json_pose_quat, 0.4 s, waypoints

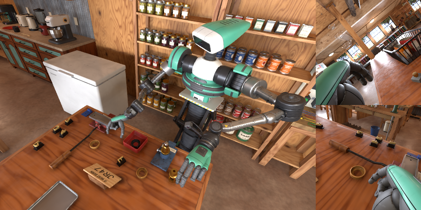R 609 -225 74, 45 17 -88, 39 -92 2, 49, tips 15 3 124, 15 90 125, 6 43 74, -10 40 66, -22 40 59. L 657 251 242, 58 3 -81, -81 -4 -58, 46, tips 15 -16 124, 24 -77 125, 6 -77 125, -10 -40 66, -22 -39 59. Base. Camera 944 328 794, -62 -47 -62, -64 77 6
{"right": {"position": [0.609, -0.225, 0.074], "rotation": [0.038, -0.949, -0.198, -0.242], "gripper": 0.049, "thumb": [0.015, 0.003, 0.124], "index": [0.015, 0.090, 0.125], "middle": [0.006, 0.043, 0.074], "ring": [-0.010, 0.040, 0.066], "little": [-0.022, 0.040, 0.059]}, "left": {"position": [0.657, 0.251, 0.242], "rotation": [0.223, -0.689, 0.658, -0.208], "gripper": 0.046, "thumb": [0.015, -0.016, 0.124], "index": [0.024, -0.077, 0.125], "middle": [0.006, -0.077, 0.125], "ring": [-0.010, -0.040, 0.066], "little": [-0.022, -0.039, 0.059]}, "base": [0.000, 0.000, 0.000]}

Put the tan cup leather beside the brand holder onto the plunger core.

{"right": {"position": [0.669, -0.306, 0.062], "rotation": [0.015, -0.949, -0.046, -0.311]}, "left": {"position": [0.656, 0.251, 0.242], "ring": [-0.010, -0.040, 0.065]}}
